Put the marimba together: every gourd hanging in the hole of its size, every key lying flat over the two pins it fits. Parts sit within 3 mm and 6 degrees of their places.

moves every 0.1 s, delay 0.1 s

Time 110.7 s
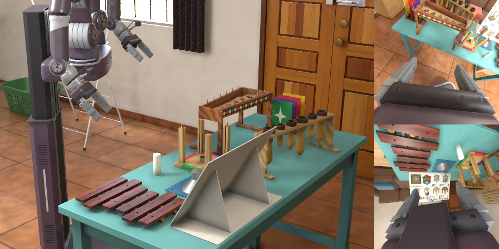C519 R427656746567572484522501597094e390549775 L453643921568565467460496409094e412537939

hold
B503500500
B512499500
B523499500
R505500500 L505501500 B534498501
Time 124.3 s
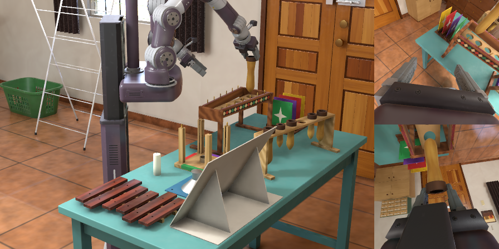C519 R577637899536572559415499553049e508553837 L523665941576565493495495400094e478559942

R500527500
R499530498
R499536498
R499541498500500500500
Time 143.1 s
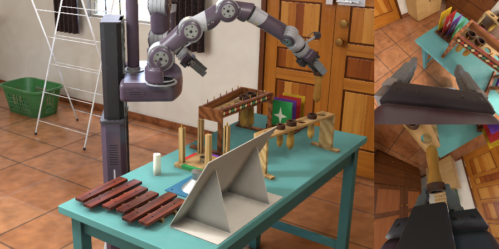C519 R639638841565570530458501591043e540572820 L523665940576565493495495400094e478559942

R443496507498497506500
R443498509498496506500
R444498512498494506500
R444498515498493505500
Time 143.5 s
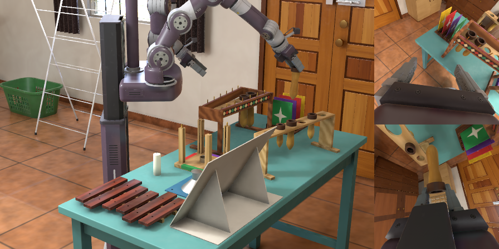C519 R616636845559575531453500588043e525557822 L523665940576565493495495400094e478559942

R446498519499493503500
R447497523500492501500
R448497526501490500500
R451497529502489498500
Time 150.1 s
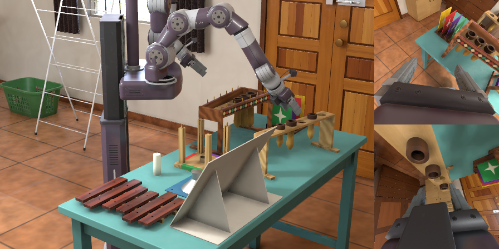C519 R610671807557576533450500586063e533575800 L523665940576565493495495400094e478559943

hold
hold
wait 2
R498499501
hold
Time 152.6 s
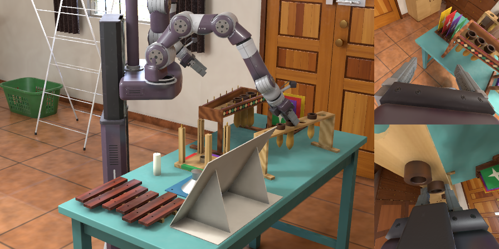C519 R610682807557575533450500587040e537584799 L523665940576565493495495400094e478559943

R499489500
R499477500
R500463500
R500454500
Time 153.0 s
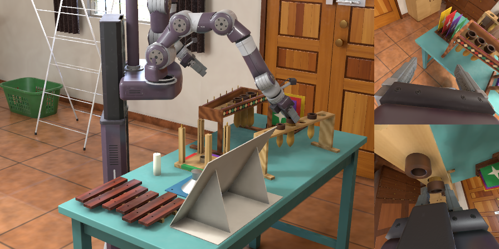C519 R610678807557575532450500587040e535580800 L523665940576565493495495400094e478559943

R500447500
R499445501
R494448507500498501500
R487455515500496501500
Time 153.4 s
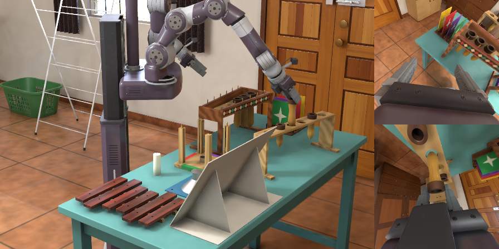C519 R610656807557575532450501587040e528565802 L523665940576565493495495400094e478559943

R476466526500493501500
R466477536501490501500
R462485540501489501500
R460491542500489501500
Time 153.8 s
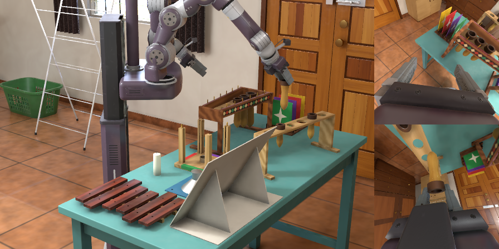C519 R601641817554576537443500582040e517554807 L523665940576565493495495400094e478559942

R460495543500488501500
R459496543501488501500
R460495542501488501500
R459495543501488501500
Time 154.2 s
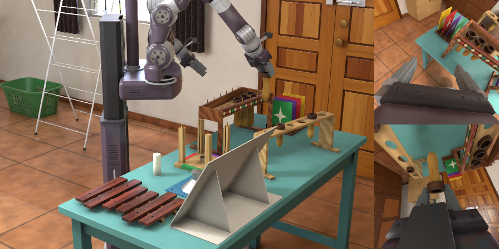C519 R584638835547576545430500572040e506548814 L523665940576565493495495400094e478559942

R459495543501488501500
R459496542501489500500
R460497541501489500500
R462499539501489501500
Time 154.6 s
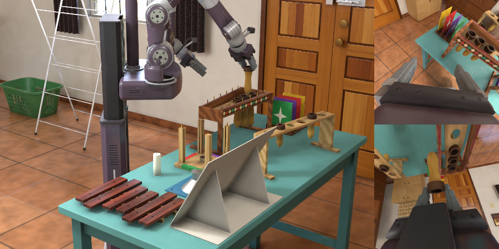C519 R567636854539576552420500560040e495544819 L523665940576565493495495400094e478559942

R470503530501491501500
R480506520501493500500
R490504510
R496501503
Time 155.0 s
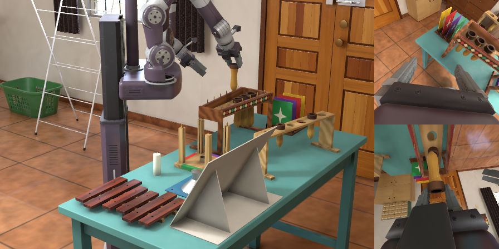C519 R554637868532576557413500549040e490544822 L523665941576565493495495400094e478559942

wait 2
R500500499
hold
R500501499
R499509498
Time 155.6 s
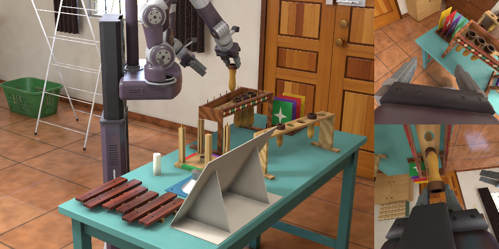C519 R553638868531575558412500548040e490544822 L523665940576565493495495400094e478559943

R497517497e511506503
R497523497e517507504
R498528497e522509506
R499529498e523512506
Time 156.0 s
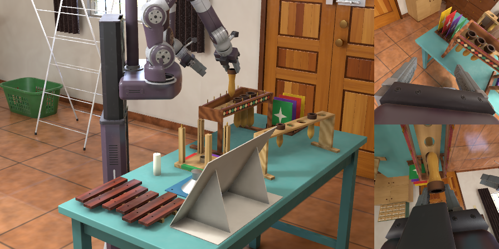C519 R552645868531575558412500548040e494546823 L523665940576565493495495400094e478559943

R499528498e521514505
R499528498
R499530499
R499535499
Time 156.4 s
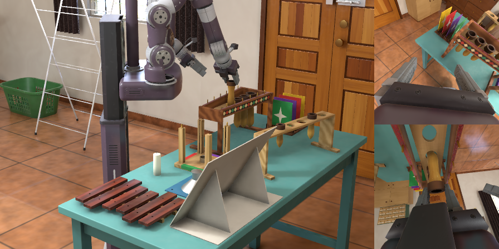C519 R552658867531575558412500548040e504553825 L523665940576565493495495400094e478559942

R498539499
R498534499
R499525499
R499517499
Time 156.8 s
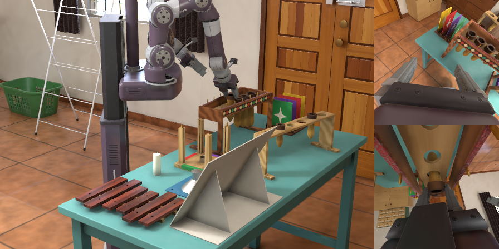C519 R552674867531575558412500548040e513565828 L523665941576565493495495400094e478559942

R499510499500501499510
R499504500500501500509e497505500 Le500500501
R499501500
hold
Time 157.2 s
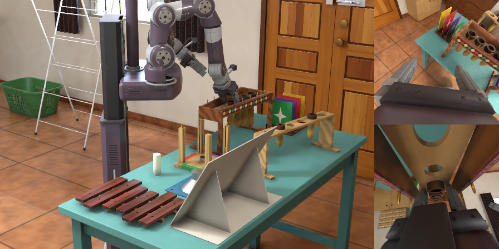C519 R552679867532575558413500549049e515570828 L523665940576565493495495400094e478559942

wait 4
R500500499
hold
hold
R500499499
hold
R500498499
R500490499
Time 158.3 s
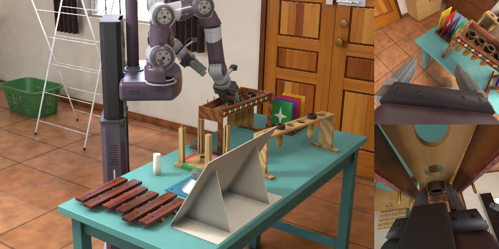C519 R552679867532575557413500549049e515570828 L523665940576565493495495400094e478559942

R500480499
R502470498
R507464497500501500500
R521468491500503500500
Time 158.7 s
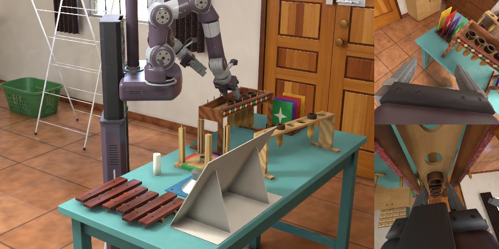C519 R552671867532575557413500549049e511563827 L523665941576565493495495400094e478559942

R535477484500505500503
R544488480500506500500
R547496479499507500500
R548499478499507500500
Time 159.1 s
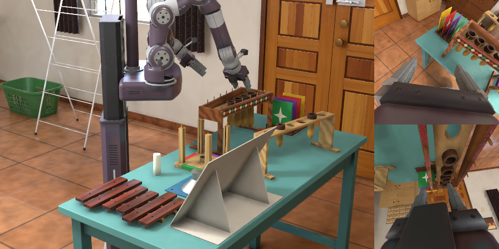C519 R566661861536575555416500554052e512557823 L523665941576565493495495400094e478559942

R548500477500507499503
R547501477500508499500
R547500478500508499500
R548500478500508499500
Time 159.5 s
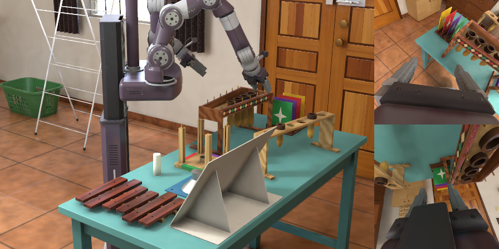C519 R586661851541576551422500563055e523561820 L523665940576565493495495400094e478559942

R548501477500508499503
R548501477499508499500
R548500478499508499500
R547500478500508499500
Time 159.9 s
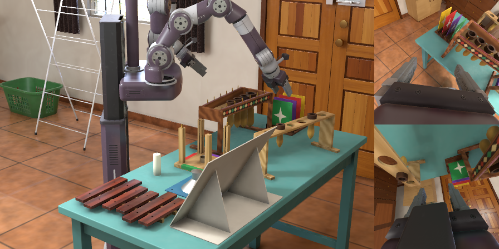C519 R607662842546576546429500571058e533568816 L523665940576565493495495400094e478559942

R547502478500507498503
R545507479500507498500
R540513481500507499500
R526516487500505499500
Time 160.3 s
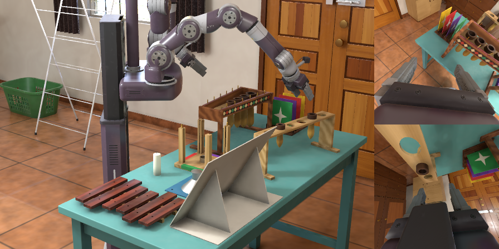C519 R628664832550576541437500578061e543579812 L523665940576565493495495400094e478559942

R512516494
R504510498
R501503500
hold
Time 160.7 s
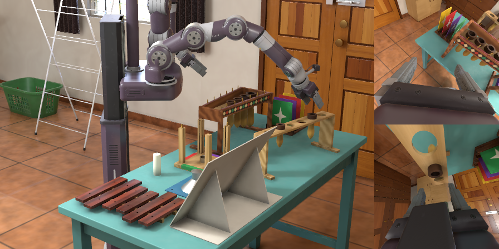C519 R636671829552576539440500580061e548588811 L523665940576565493495495400094e478559942

hold
hold
R499506501500501499494
R499513502501501500490
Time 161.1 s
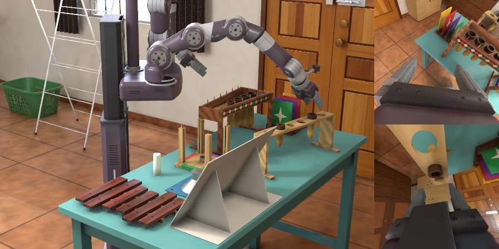C519 R636671829553576539441501580061e548589811 L523665940576565493495495400094e478559942

R499518503501500500500
R499520502
R499518501
R498514500
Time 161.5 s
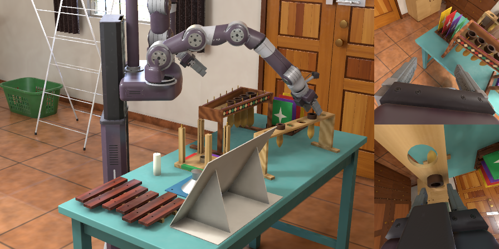C519 R636680830553575539441500581051e550594811 L523665940576565493495495400094e478559942

R498507500
hold
hold
R499499499500500500478
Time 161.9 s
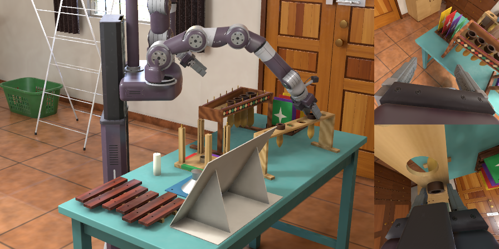C519 R636683830553575539441500581051e550597811 L523665940576565493495495400094e478559942

hold
hold
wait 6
R499498501
hold
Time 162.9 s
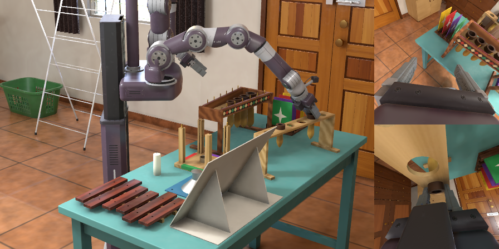C519 R636683830553575539441500581038e550597811 L523665940576565493495495400094e478559942

hold
hold
R499490499
R499478499
R499465500
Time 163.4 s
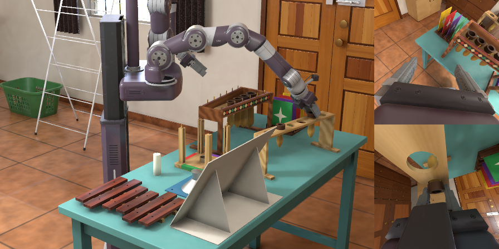C519 R636680830553575539441500581038e550596811 L523665940576565493495495400094e478559942

R499455500
R498449500
R497447501
R487452504500499500500
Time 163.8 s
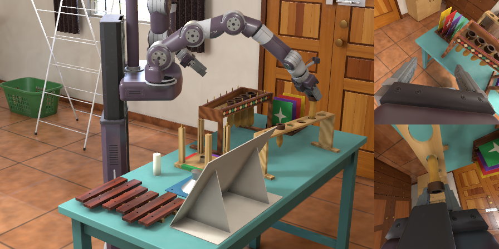C519 R635660830553575539441500581038e546583812 L523665940576565493495495400094e478559942

R475460507500498500500
R461471512501497499500
R452481515502496499500
R448489516502495498500
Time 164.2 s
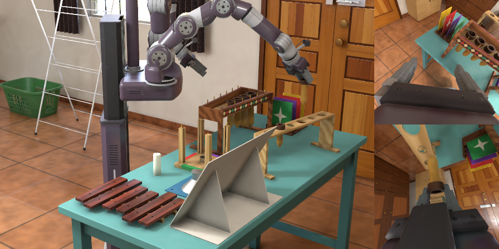C519 R623645834554573541439501579038e535567813 L523665940576565493495495400094e478559942

R446493516502494498500
R445495516503494499500
R445496516503493499500e471479503
R446497516501493500500
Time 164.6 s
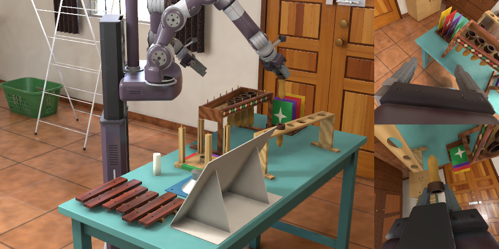C519 R600642841554570547433501574038e521555815 L523665940576565493495495400094e478559942

R446497516500492501500
R444497516499491502500
R444497516498491503500
R445498516497491503500
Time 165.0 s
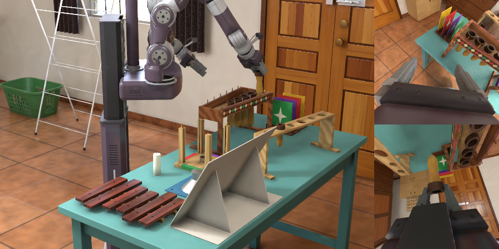C519 R577640847548570552426501567038e507548817 L523665940576565493495495400094e478559943

R445498516497490503500
R445498515498488504500
R447500514498488503500e474491502
R459504511499490502500e484495501
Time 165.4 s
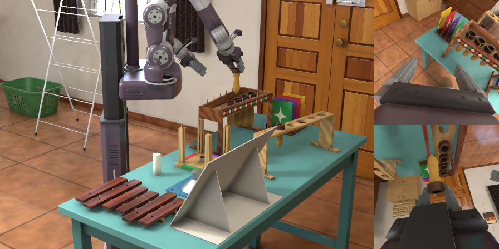C519 R554639854537574555417501555038e491543819 L523665940576565493495495400094e478559943

R473507508500492502500e494500501
R487506504e499501501
R496502501e501500500
Re501500500
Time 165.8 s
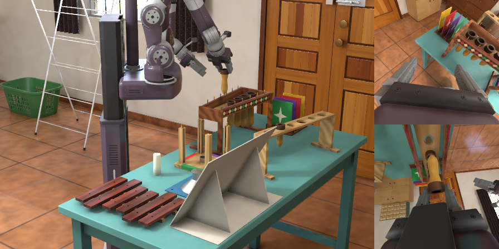C519 R544641857531575558412500548038e486542819 L523665940576565493495495400094e478559943

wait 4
R500500499
hold
R501500499
hold
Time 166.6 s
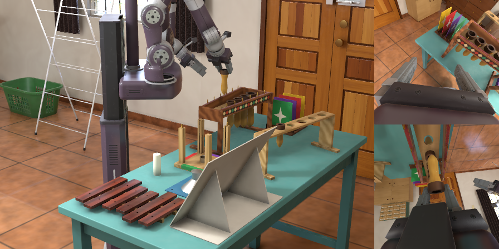C519 R544642857531575558412500547038e487541819 L523665940576565493495495400094e478559943

hold
hold
R500509499
R500518498
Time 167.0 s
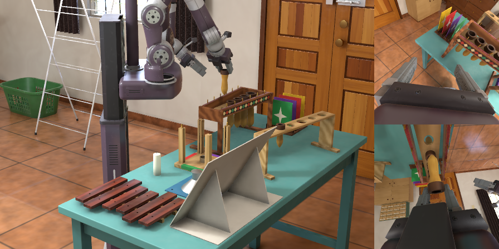C519 R544642857531575558412500547038e487542819 L523665940576565493495495400094e478559943

R500523497500500499500
R500526497e524514502
R499528498e529513502
R499528499
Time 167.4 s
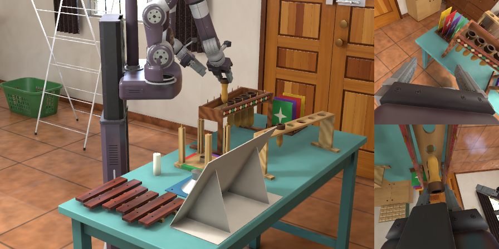C519 R544653856531575558412500547038e496546820 L523665940576565493495495400094e478559943

R499527499
R499527499
R499531499
R499534500
